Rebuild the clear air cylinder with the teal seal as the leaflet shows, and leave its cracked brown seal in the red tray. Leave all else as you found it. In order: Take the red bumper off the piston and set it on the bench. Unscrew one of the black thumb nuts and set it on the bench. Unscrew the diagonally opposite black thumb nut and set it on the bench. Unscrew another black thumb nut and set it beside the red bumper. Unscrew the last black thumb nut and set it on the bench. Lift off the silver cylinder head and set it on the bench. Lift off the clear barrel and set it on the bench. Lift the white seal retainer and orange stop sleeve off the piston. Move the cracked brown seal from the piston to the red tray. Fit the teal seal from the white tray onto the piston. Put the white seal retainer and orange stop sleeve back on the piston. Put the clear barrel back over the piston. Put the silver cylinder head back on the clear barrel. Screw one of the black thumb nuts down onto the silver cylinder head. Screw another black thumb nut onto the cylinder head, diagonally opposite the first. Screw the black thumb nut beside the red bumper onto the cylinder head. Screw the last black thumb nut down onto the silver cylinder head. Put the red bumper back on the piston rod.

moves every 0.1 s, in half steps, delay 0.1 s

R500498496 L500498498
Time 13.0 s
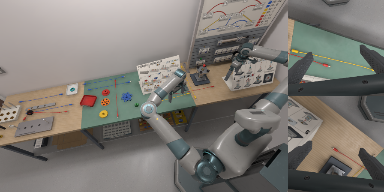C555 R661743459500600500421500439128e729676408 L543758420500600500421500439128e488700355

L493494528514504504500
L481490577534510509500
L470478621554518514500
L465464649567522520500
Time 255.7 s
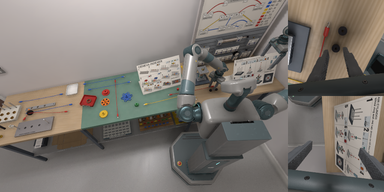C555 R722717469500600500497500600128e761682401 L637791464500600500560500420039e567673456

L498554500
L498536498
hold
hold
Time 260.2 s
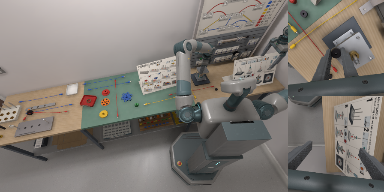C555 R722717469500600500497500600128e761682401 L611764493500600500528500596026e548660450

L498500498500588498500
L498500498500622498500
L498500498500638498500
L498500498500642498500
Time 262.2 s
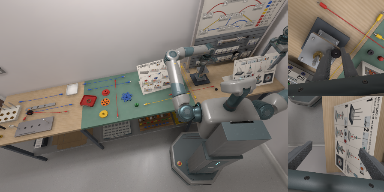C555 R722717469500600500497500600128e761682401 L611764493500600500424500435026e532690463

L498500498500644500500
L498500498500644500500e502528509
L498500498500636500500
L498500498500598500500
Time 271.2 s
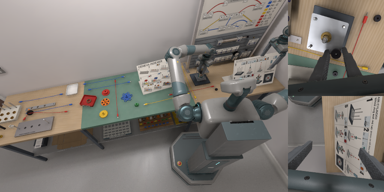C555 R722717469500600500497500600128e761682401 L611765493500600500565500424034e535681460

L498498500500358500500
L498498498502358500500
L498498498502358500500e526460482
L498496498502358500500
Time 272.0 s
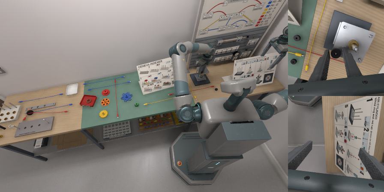C555 R722717469500600500497500600128e761682401 L611765493500600500573500569034e541668454

L498498498500402500500
hold
hold
hold
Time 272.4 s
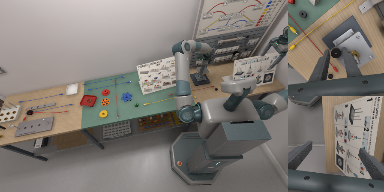C555 R722717469500600500497500600128e761682401 L612764493500600500529500596034e546662451

hold
L496498497500500500466
hold
hold
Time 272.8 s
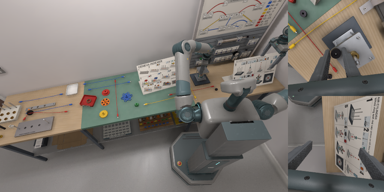C555 R722717469500600500497500600128e761682401 L611765493500600500528500596026e546661451

hold
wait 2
L498498498500544500500
L498498498500590500500
L498498498500626500500
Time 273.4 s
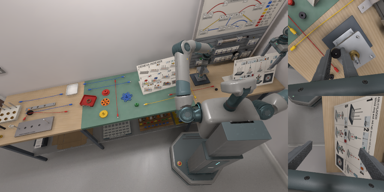C555 R722717469500600500497500600128e761682401 L611765493500600500538500592026e546662451

L498498498500638498500
L498498498500640498500
L498498498500642498500
L498498498500642498500e477548522
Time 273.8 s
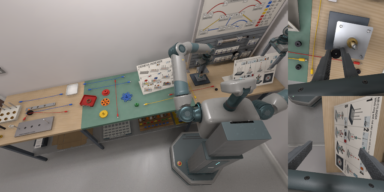C555 R722717469500600500497500600128e761682401 L611765493499600500592500539026e540669455

L498498498498644498500
L498498498498644500500
L498498498498642500500
L498498498500642498500e486542518
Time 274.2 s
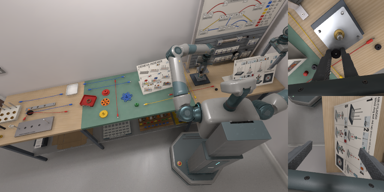C555 R722717469500600500497500600128e761682401 L611765493499600500592500460026e536676458

L498498498500642498500
L498498498500644498500
L498498498498644500500
L498498498498644500500e495540513
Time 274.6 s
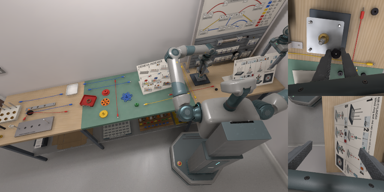C555 R722717469500600500497500600128e761682401 L611765493500600500534500406026e534682461

L498498498498642500500
L498498498498642500500
L498498498498642500500e496532509
L498498498498644500500
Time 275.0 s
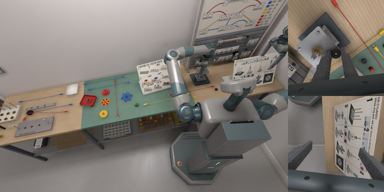C555 R722717469500600500497500600128e761682401 L611765493500600500456500410026e532688462

L498498498498644500500
L498498498500644500500
L498498498500642500500e499526506
L498498498500642500500
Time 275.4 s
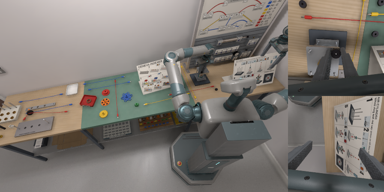C555 R722717469500600500497500600128e761682401 L611765493500600500404500471026e531693464

L498498498500636500500
L498498498500598500500
L498498498500556500510
L498498498500522500509
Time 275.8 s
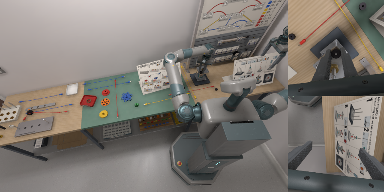C555 R722717469500600500497500600128e761682401 L611765493500600500407500538029e531697464

L498498498500498500500
L498498498500456500500
L498498498500412500500e507484497
L498498498500378500500
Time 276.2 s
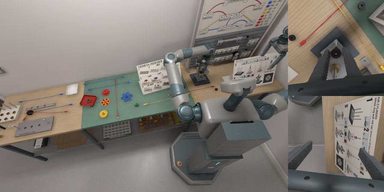C555 R722717469500600500497500600128e761682401 L611765493500600500403500524035e531696464

L498498498500362500500
L496498497500358500500
L498498498500358500500e507478495
L496498497500358500500
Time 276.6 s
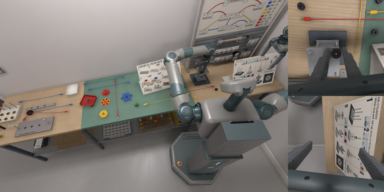C555 R722717469500600500497500600128e761682401 L611765493500600500410500457035e532693464

L498498500500358500500
L498498498500356498500e508468491
L498498498502356500500
L498496498502356500500
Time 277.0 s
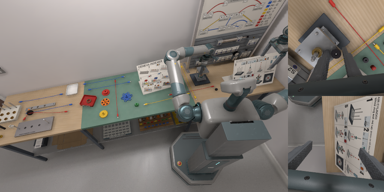C555 R722717469500600500497500600128e761682401 L611765493500600500469500405035e532689463

L498498498502358500500
L498498498500358498500
L498498498500358498500
L496498497500356500500e516466489
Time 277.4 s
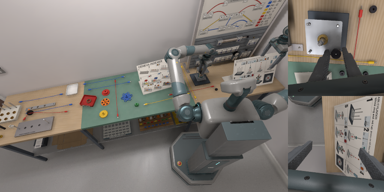C555 R722717469500600500497500600128e761682401 L611765493500600500548500412035e534683461

L498498498500356500500
L498496498500356500500
L498498498502358500500
L498498500502358500500e526458482
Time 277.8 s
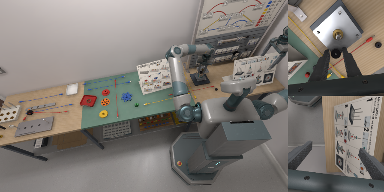C555 R722717469500600500497500600128e761682401 L611765493500600500597500475035e536677459

L498498498500358500500
L496496497500356500500
L496496497500356500500
L498498498500358500500
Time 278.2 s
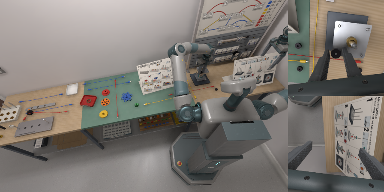C555 R722717469500600500497500600128e761682401 L611765493500600500585500553035e539670455

L498498500500366500500
L498498500500402500500
hold
hold
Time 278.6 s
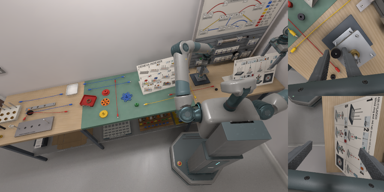C555 R722717469500600500497500600128e761682401 L611765493500600500530500595035e545663452

L496498497500494500500
hold
L498498498500500500466
hold
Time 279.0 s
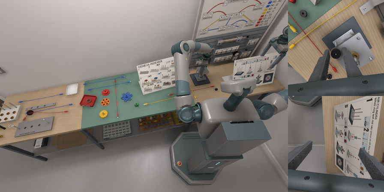C555 R722717469500600500497500600128e761682401 L611765493500600500527500596032e545663452

hold
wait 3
L498498498500546500500
L498498498500590500500e484528517
L498498498500626500500
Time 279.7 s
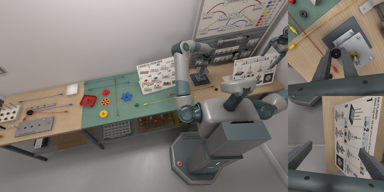C555 R722717469500600500497500600128e761682401 L611765493500600500532500595026e544663452

L498498498500638500500
L498498498500642500500
L498498498500642498500
L498498498498642498500
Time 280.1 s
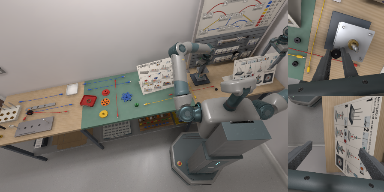C555 R722717469500600500497500600128e761682401 L611765493499600500588500548026e540669455

L498498498498642500500e482546519
L498498498498642500500
L498498498500642500500
L498498498500644500500
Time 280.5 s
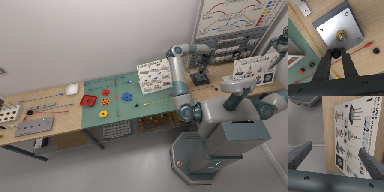C555 R722717469500600500497500600128e761682401 L611765493500600500595500470026e536676458

L498498498500644500500
L498498498498644500500e490538512
L498498498498642500500
L498498498498642500500
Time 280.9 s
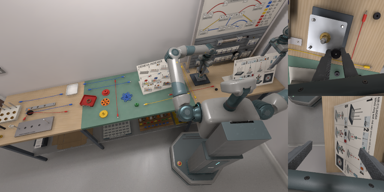C555 R722717469500600500497500600128e761682401 L611765493500600500543500410026e534683461

L498498498498642500500
L498498498498644500500
L498498498498644500500e496532509
L498498500498644500500
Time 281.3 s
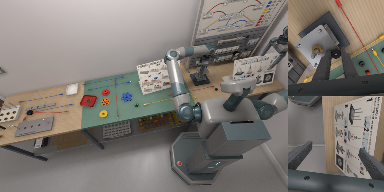C555 R722717469500600500497500600128e761682401 L611765493500600500465500406026e532689462

L498498500498642500500
L498498500500642500500
L498498500500642500500e501526506
L498498500500642500500
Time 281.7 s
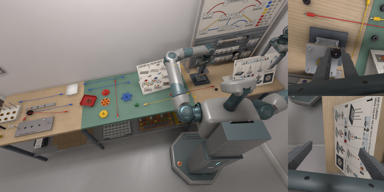C555 R722717469500600500497500600128e761682401 L611765493500600500404500471026e531695464

L498498500500636500500
L498498500500598500500
L498498500500556500500
hold
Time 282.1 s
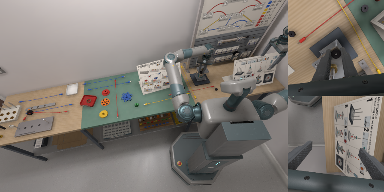C555 R722717469500600500497500600128e761682401 L611765493500600500407500538026e531698465

hold
hold
hold
L498498500500498500512
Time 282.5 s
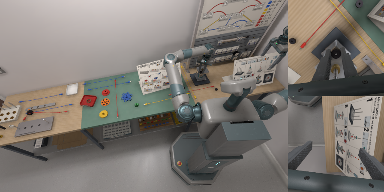C555 R722717469500600500497500600128e761682401 L611765493500600500410500543026e531698465

hold
hold
hold
L499486496
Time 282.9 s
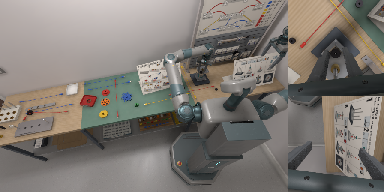C555 R722717469500600500497500600128e761682401 L611765494500600500410500543038e531698465

L501462496
L522448482500480500500
L559450456500446500500e552456496
L592478432500414500503e578448495
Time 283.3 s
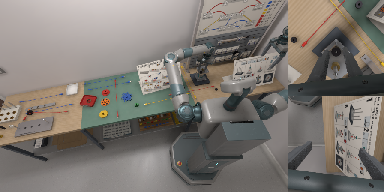C555 R721717469500600500497500600128e761682401 L612761493500600500409500541038e532695464

L611516421500394500500e594458496
L613550420500386500500e602478497
L611578419500382500500
L607592420500382498503
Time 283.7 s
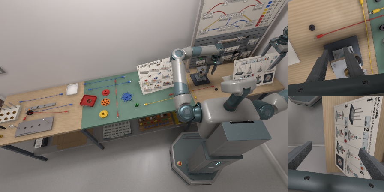C555 R722717469500600500497500600128e761682401 L629761482499600500401499489041e546688463

L602596422500384498500
L590592432500398498500
L564582451500428498500
L538564471500456498500
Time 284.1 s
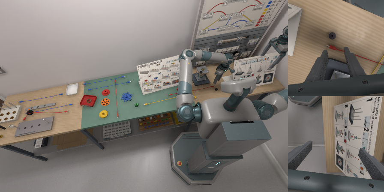C555 R722717469500600500497500600128e761682401 L646776469499600500428499431044e563691463

L515540487
hold
hold
hold
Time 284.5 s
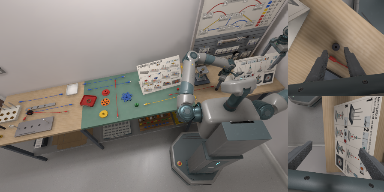C555 R722717469500600500497500600128e760682401 L651785466500600500442500418044e569694463

hold
L498514500500500500496
L498532500500500500494
L498552500e511528504
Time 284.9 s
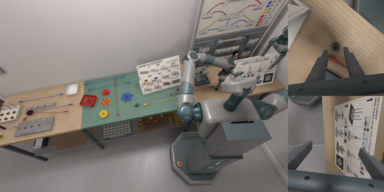C555 R722717469500600500497500600128e761682401 L651786466500600500442500418038e569695463

L498562498
L498562498
L498554498
L498536498
